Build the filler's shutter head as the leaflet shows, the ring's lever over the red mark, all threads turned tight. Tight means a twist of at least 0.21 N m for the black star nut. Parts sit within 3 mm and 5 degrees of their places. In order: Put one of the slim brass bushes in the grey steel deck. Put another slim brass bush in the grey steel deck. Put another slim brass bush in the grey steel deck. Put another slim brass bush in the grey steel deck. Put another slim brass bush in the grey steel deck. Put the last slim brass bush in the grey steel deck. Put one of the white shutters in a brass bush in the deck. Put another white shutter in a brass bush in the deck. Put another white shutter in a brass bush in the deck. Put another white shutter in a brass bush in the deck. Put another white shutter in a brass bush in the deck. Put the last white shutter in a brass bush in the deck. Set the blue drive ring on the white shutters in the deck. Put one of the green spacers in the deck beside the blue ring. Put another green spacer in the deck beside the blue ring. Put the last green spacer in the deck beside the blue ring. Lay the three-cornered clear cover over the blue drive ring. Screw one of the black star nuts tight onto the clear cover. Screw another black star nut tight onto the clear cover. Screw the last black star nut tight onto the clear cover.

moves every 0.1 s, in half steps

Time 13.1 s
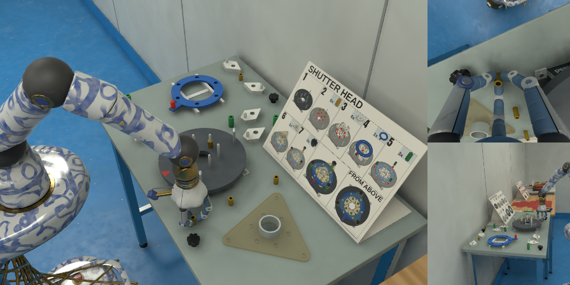C543 R475744436500600500537500593011t500487647i511506647m487508647e417625428

R500486500t500507495i488493493m511493493
R500466500t500508496
R500434500i489495494m510494495
R501410504e456466505
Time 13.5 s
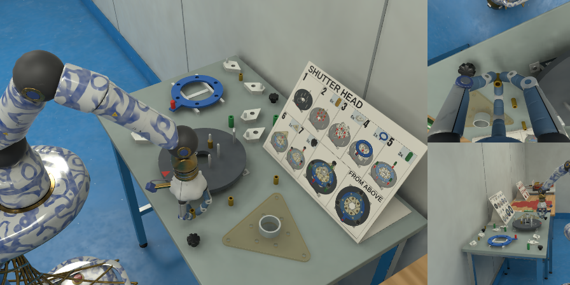C543 R475734436500600500537500593009t500487646i509505646m488507646e414622429

R507398525500504500500
R513404550502506501500
R523424579501510503500
R529446600499512502500
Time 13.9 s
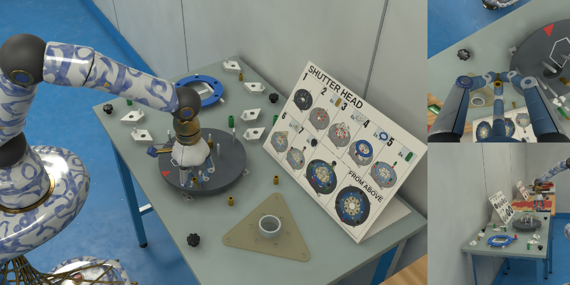C543 R479716448500600500543500590009t500487646i509505646m488507646e408616434

R532460609500514500500
R529464606502514501500
R526472595502514501500
R523488579500512500500
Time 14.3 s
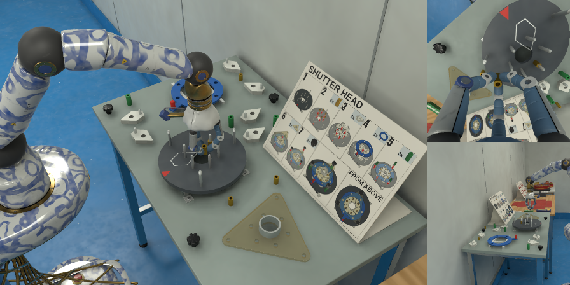C543 R485710469500600500552500586009t500487646i509505646m488507646e413618443

R516514556
R510534535
R505536516
R501526504i489496495
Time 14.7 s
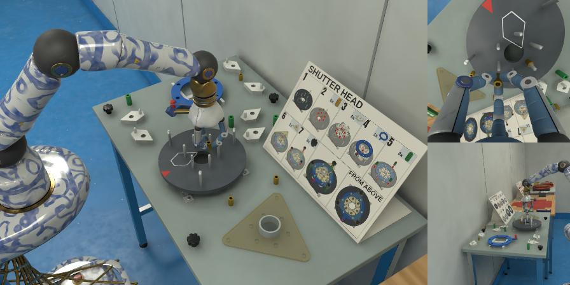C543 R487715476500600499553501585009t500487646i509505646m488507646e418621447

R500512500
R501504498
hold
hold
hold
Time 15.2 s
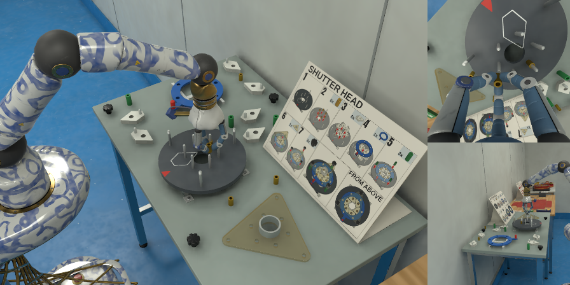C543 R487717476500600500553500585009t500487646i509505647m487507646e418622447

R499506502502500501500
R499514502503500503500
R499516502
R500514500m512494494
